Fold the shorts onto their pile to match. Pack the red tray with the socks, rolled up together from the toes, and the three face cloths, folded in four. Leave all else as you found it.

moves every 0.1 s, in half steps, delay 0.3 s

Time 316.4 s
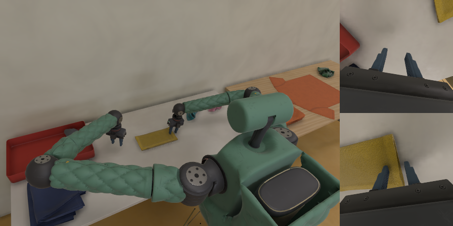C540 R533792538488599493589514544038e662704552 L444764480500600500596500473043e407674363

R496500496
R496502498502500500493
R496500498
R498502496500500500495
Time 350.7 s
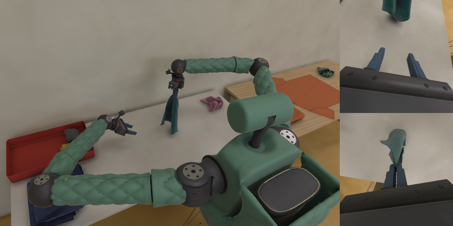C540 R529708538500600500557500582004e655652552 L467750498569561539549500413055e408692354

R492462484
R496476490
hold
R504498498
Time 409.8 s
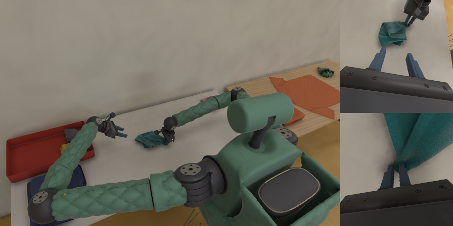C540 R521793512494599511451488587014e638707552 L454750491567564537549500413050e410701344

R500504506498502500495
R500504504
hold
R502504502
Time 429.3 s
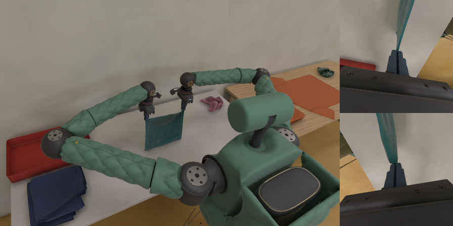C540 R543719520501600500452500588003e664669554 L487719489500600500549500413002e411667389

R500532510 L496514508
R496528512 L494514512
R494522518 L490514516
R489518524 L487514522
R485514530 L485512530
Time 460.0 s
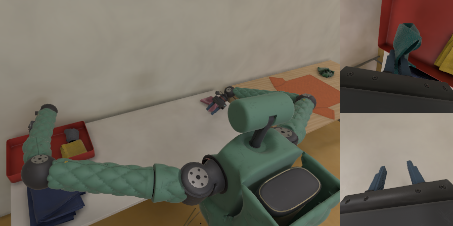C540 R601766576435567464451500587051e735692523 L333747458454585475574553541009e408669358

L504494498
hold
hold
hold
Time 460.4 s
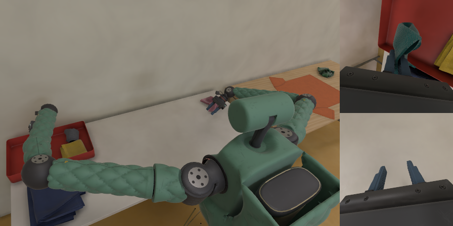C540 R601766576435567464451500587051e735692523 L333747458454585475574553541009e408669358

hold
hold
hold
hold
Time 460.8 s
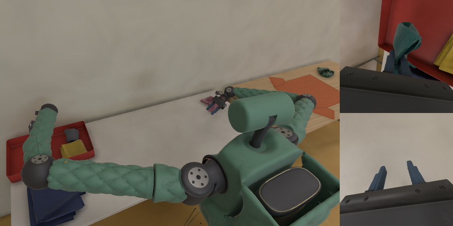C540 R601766576435567464451500587051e735692523 L334746458454585475574553541009e408669358

hold
hold
hold
hold
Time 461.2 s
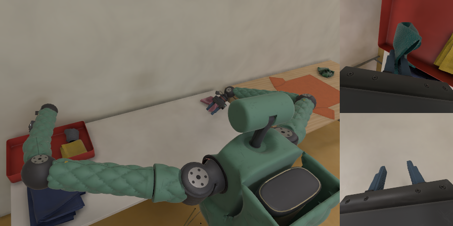C540 R601766576435567464451500587051e735692523 L334746458454585475574553541009e408669358

hold
hold
hold
hold
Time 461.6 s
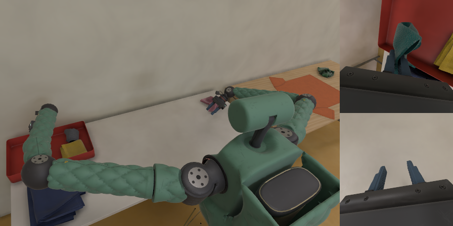C540 R601766576435567464451500587051e735692523 L334746458454585475574553541009e408669358

hold
L492526494498498502500
L484556490496498506500
L486568490496500506500
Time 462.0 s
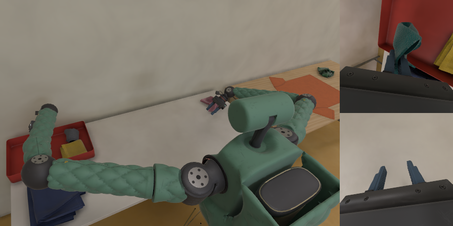C540 R601766576435567464451500587051e735692523 L334746458454585475574553541009e408669358

L492560494498500506500e499522536
L496550494498500506500e499516538
L502542496498500508500e499516538
L516532504496500508500
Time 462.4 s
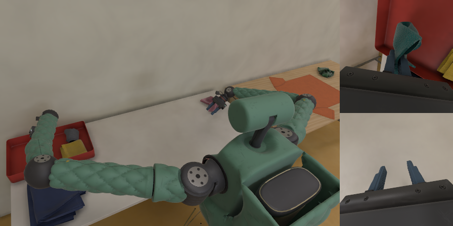C540 R601766576435567464451500587051e735692523 L331758457452583472573556541009e407672361

L528524513496502508500
L539520521496502506500
L545518523496500506500
L541516523498500506500
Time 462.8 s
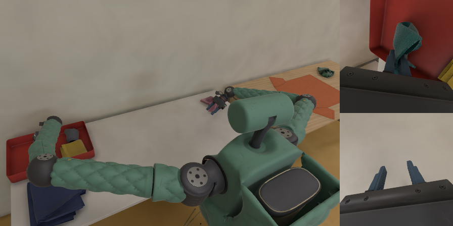C540 R601766576435567464451500587051e735692523 L332767458448580471570560539009e407674364

L538518519498500506500
L532518515498500504500e503504540
L532516515498500504500
L528514513498500504500
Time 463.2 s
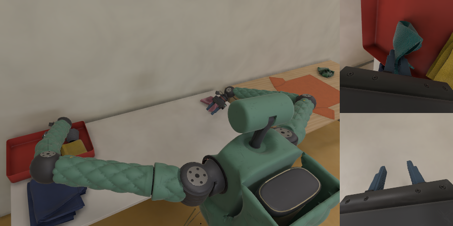C540 R601766576435567464451500587051e735692523 L340771462444577469567564538009e407676368

L524514511496500504500
L514506506498500504500
hold
hold
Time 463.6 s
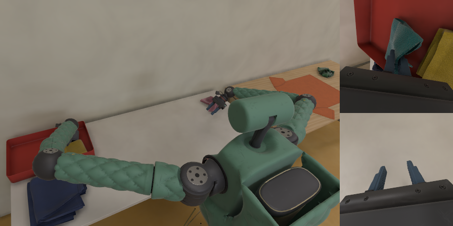C540 R601767576435567464451500587051e735692523 L346775465442575468566566537009e408676372

hold
hold
hold
L500498498
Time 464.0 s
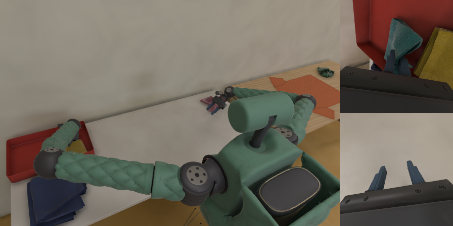C540 R601766576435567464451500587051e735692523 L348776466441574468565567536009e408677373

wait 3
L498510496500500500500
L496524494500500498500
L494532494502500498500
L492528496502500498500
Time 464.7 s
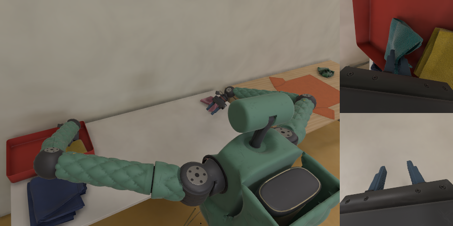C540 R601766576435567464451500587051e735692523 L347776466442574468565567536009e408677374

L492530494502500498500
L494528494502500498500
L496516494
L500504496
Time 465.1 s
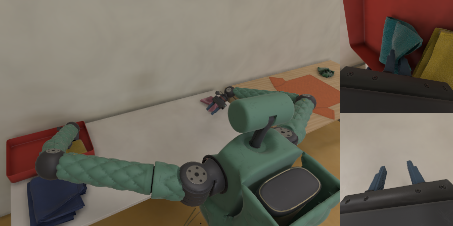C540 R601766576435567464451500587051e735692523 L346783465443576468566565537009e408680375

hold
hold
hold
L498498496500500500510e501502524
L496496496500500500513
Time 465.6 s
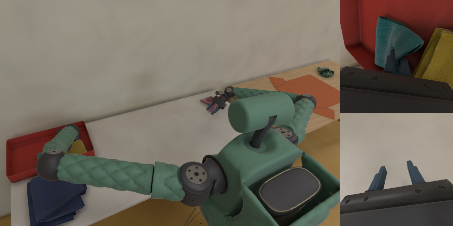C540 R602766576435567464451500587051e735692523 L345787465444576469567565537009e408682375

L496492496
L498490496500500498512
L496490494
L498486496
L512486504
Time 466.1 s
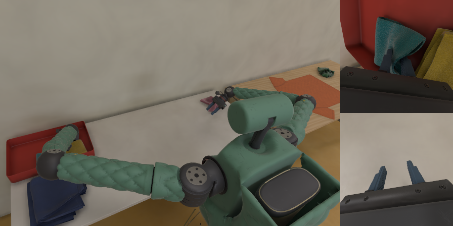C540 R601766576435567464451500587051e735693523 L345786465444576469567565537022e408681375

L528486515
L534488519
L538488519500500502503
L538488519
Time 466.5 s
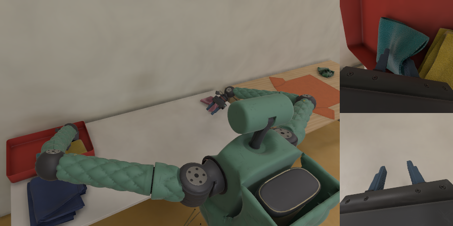C540 R601766576435567464451500587051e735693523 L345784465444577469567564537034e408681374

L536486517502500498500e501498528
L522476509504500490500e502492510
L510468500508500484500e500488492
L504462494513500480500
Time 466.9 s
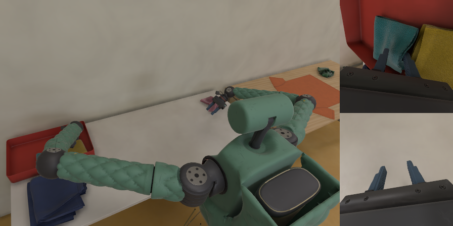C540 R601766576435567464451500587051e735693523 L352783469443576469567565537037e408680376

L504456494513500478503
L506452494513500478500
L506450492513500478500
L510446492513500478500
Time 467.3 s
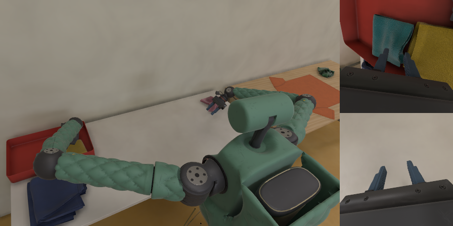C540 R601767576435567464451500587051e735692523 L355777470451583473573556540037e408677371

L512444490513498476503
L516440488513498476500e501484480
L520434487515500476500
L524430487515500476500
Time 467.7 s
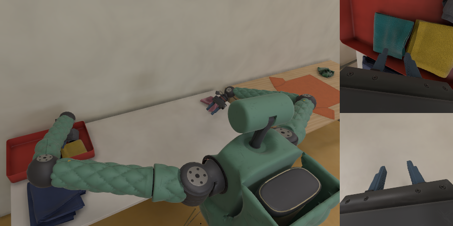C540 R601766576435567464451500587051e735692523 L357767469465592481580540544040e407675362

L524434485513500478500
L516454490506500486500
L508482496502500494503
hold
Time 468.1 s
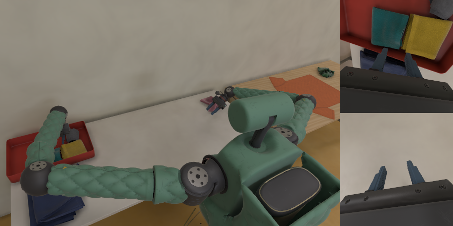C540 R601766576435567464451500587051e735692523 L361754466481598490585521548043e408672353

hold
hold
hold
hold
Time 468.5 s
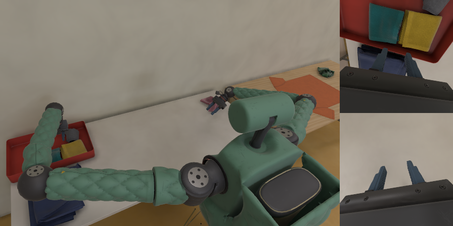C540 R601766576435567464451500587051e735692523 L363749466488599493586514548046e408672349

hold
hold
R504500508498512492500 L530492507504512494500
R506504518498524486497 L560486514510522488500
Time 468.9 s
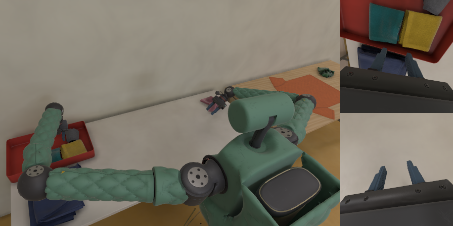C540 R601766576435567464451500587051e735692523 L363749465488599493586514548046e408672349

R507504522498530482500 L576482518514528484500
R507506520498530482500 L576484518514528484500e500502498
R505506520496530482500 L574488520512528484500e500498504
R505508522496528482500 L574488520512526484500e500498504
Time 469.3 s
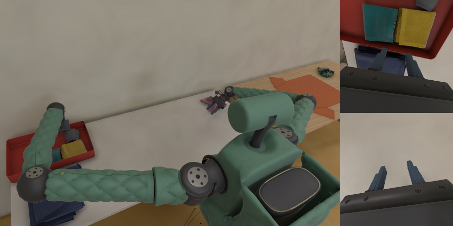C540 R602767578436570468459503591051e735691523 L368748467492600497590509542046e408672347

R505508524496530482500 L574490520512528482500
R505506522498530482500 L574490520512528482500
R505506520498530482497 L572490520512528484500
R505504522498528482500 L572490518514528484500
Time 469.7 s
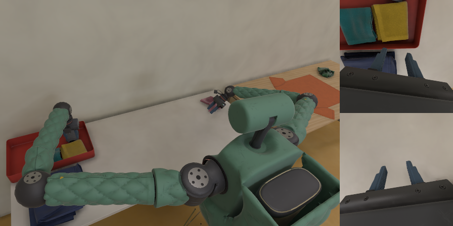C540 R603769583440577480480510597048e735689523 L384746471503600507597496523046e409672344

R505504522496530482500e473488521 L572494518514528484500
R505506522496530482500e473486521 L572494520512526484500
R505506522498530482500 L572496520512528482500
R505506520498528482500 L568496520514528484500
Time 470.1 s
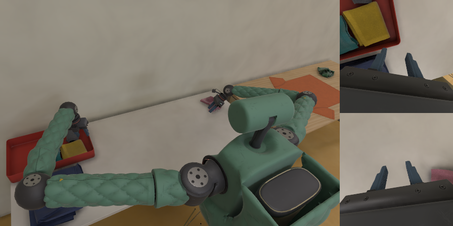C540 R604771588447584490503513599045e734687525 L398744475517598514599483502046e409674343

R505506520497530480497 L570496520520528489500e497508520
R507506520496530482500 L568498518524526491500e498508512
R507504522498530482500 L570498518528528493500e500508508
R505504520498528482497 L568500518528526493500
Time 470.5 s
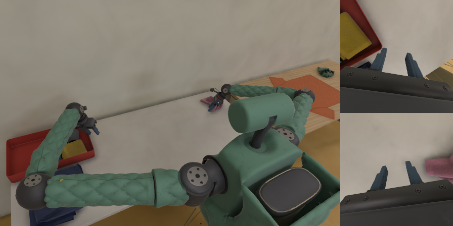C540 R605772593458591499526513596045e730685527 L413744480531593518594473480046e408676344

R505508520496528482500 L570502520528528493500
R503502522496530482500e455488529 L567500522528528493500
R505506522496530482500 L566506520528526493500
R505506522499530480500 L568506520528526493503
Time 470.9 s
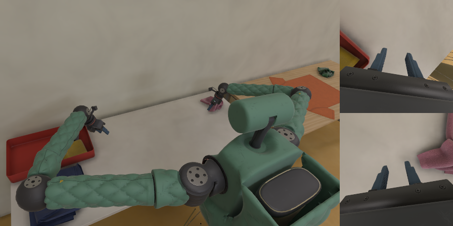C540 R606775597470595504547511588040e726683531 L427745484541587528586473457046e408677343

R505506520498528482500 L568506520528528493500
R505504522496530482497 L568508520528528495500
R505506520496530482500 L566508520528526495500
R505506522497530480496 L568510520528528493500e497526538
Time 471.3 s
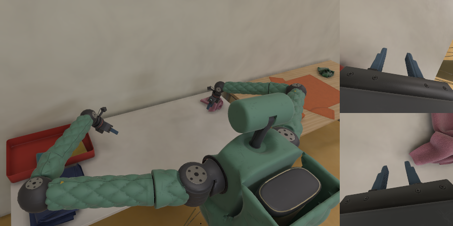C540 R607776602484599507566505575040e719681536 L441746488551578535575480437046e408681344

R505506520498528482500 L566510520528528493500e497522542
R505504520498526484500 L560510520526526493500
R506502512498518488500 L538506511516516496500
L514500502
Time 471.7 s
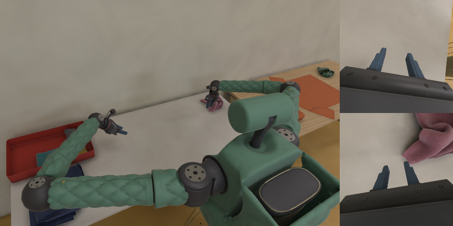C540 R608778607499600506581497559036e710680540 L455748493562568538559491420049e408685348

hold
hold
hold
hold
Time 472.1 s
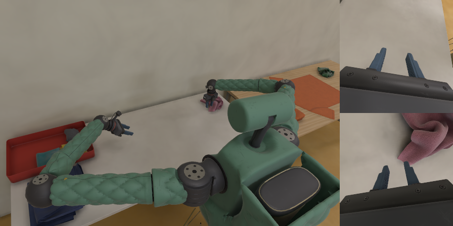C540 R608779610508600504587491548036e705680543 L463750496569562538549500413049e408688351

hold
R504500498 L502498500
R504498498
hold
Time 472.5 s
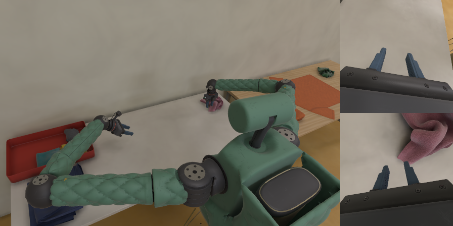C540 R608779610508600504587491548036e705680543 L463750496569562538549500413049e408688351

hold
R508524504502494500500e482510508 L500498498
R516550510502488498500e474518511
R516554508
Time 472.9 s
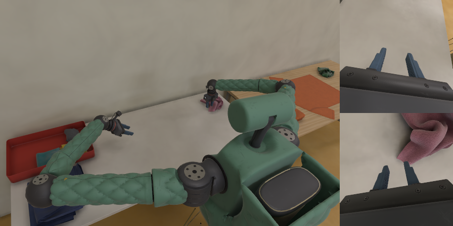C540 R609779610508600504587491548036e705680543 L463750496569562538549500413049e408689352

R510540504
R506528500
R504522498
R502516498
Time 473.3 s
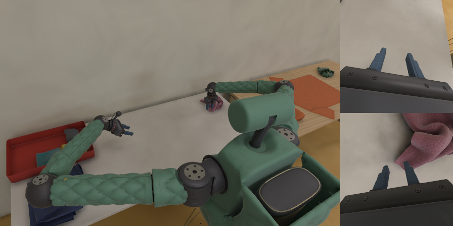C540 R611787612509599505584490553036e703682543 L463750496569562538549500413049e408689352

R502508500500500500494
R504504502
R506500502500500500494
R508500502
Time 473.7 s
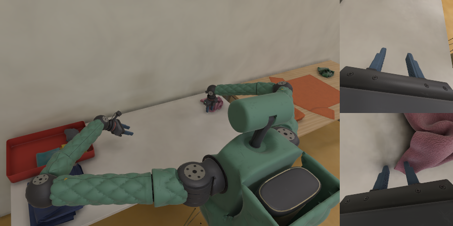C540 R612793612509599505584490553036e703685544 L463750496569562538549500413049e408689352

R508502502500500500493
R508502502
R508502502500500500496
R508502502
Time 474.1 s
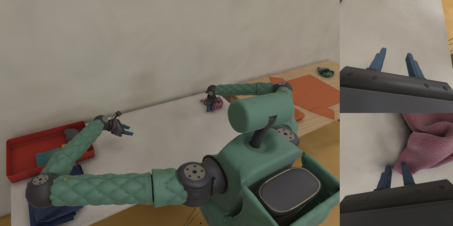C540 R612793613509599506584489553025e703685543 L463750496569562538549500413049e408689352

R508504502500500500496
hold
R508504500500500502495
R510504502
